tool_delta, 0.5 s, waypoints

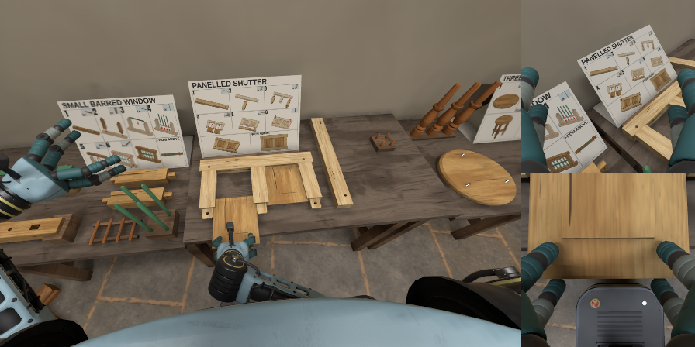R -78 649 174, -5 84 54, 99 0 10, 81, tips 19 -49 131, 19 49 131, -19 49 131, -19 -49 131. L -352 316 280, 52 7 85, 82 25 -52, 112, tips 19 66 131, 19 -66 131, -19 -66 131, -19 66 131. Base. Camera 677, 0 83 56, 100 0 0

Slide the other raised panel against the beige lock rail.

R562500540500500500501t500500500i500501499m500500500r500500500 L500500500500500500500 B500500500
